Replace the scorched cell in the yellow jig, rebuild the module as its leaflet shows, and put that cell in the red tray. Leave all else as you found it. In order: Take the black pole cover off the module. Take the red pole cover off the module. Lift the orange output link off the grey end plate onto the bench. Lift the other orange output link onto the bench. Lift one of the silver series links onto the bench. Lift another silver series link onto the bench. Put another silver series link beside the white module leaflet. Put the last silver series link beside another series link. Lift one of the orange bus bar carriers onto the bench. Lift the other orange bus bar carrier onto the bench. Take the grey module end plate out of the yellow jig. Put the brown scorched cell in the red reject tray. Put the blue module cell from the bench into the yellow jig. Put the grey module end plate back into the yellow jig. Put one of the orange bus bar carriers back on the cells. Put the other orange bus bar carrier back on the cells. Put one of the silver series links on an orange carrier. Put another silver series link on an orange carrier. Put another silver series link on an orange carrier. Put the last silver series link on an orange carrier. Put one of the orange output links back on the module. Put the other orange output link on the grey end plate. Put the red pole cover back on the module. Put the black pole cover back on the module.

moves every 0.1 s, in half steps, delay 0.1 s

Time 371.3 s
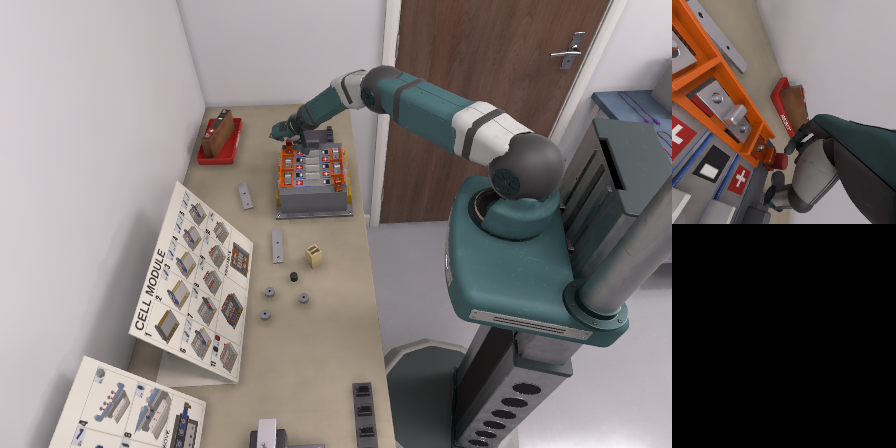C547 R457709536514582555403500524018t517524608i517569608m507544567e524612448

R500496500m499500505
R500492500500500500500
R500486500m500500502
R500480498
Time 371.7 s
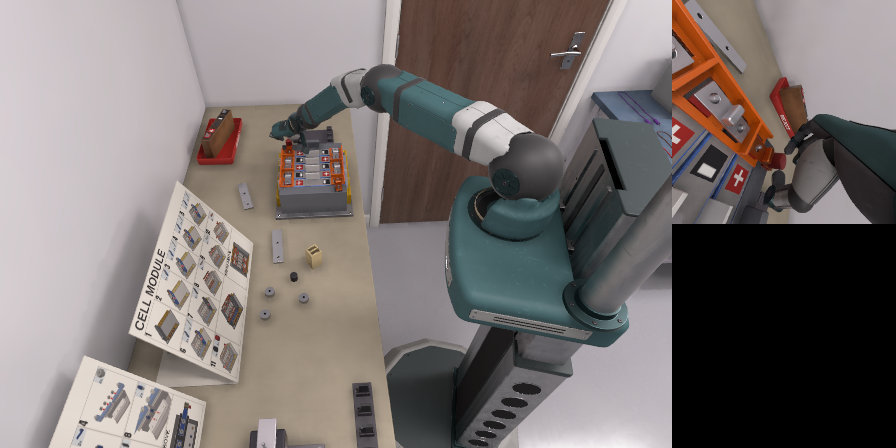C547 R457708536514582555403500524017t517524607i517569608m506544573e524611448

R500476498
R500474500
R500476500
R502484500
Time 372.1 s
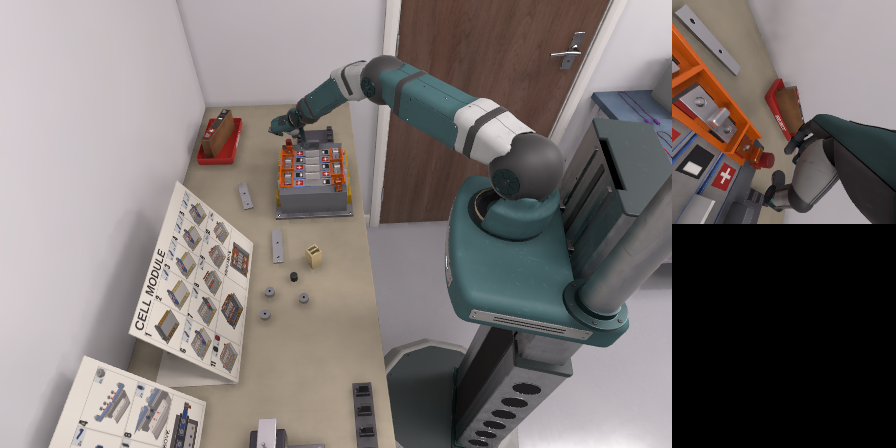C547 R457702536514582555403500524017t517525607i517569608m506544574e524605447

R500490500
hold
hold
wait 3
R503500481
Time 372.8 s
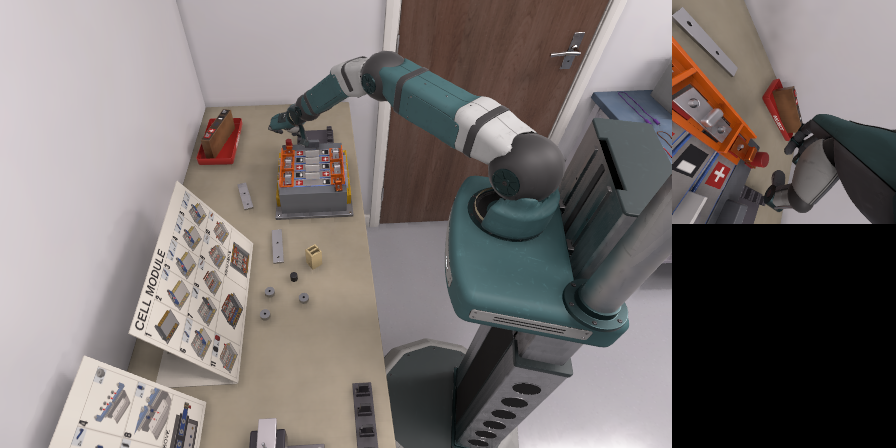C547 R457701536514582555403500524017t517525607i517569608m506544574e524604447

R504500457500496500500
R504500431500494500500
R507502410500492500500
R509502398498492500500
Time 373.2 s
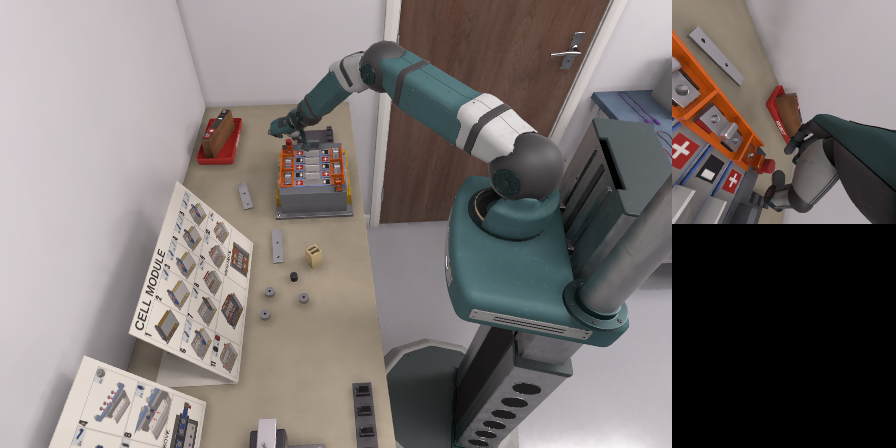C547 R458701527512582555402500522017t517525607i517569608m506544574e523597445

R508502394498490500500
R510502391498490498500
R508504392498488498500
R508504394500488500500
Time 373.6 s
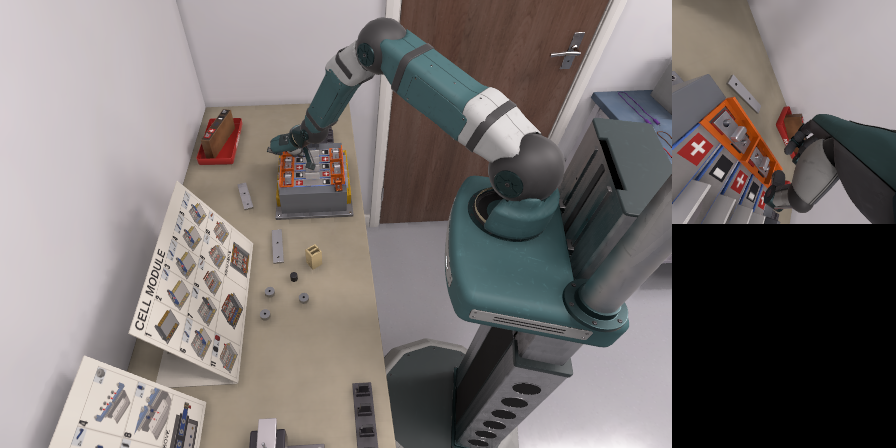C547 R460702505508583556401500515017t517525607i517569608m506544574e520584439

R508504394500488500500
R508504392498486498500
R508508392498486498500
R506514394498486500500
